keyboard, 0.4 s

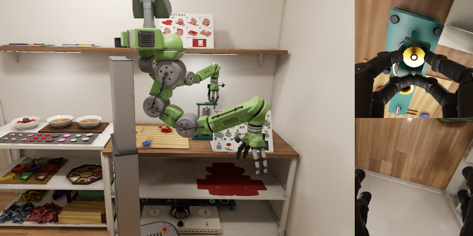R 325 508 959, 0 100 0, -32 0 95, 126, tips 18 -74 147, 18 74 147, -18 74 147, -18 -74 147. L 282 450 1867, -1 100 1, 25 1 -97, 21, tips 18 18 145, 18 -18 146, -18 -5 142, -18 5 141. Base. Camera 1522, 0 30 95, 100 -1 0

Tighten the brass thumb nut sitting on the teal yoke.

L> d1 r3 s4 q12 z2 thumb 0 24 10 index 1 -35 18 middle 0 -20 11 ring 0 19 11
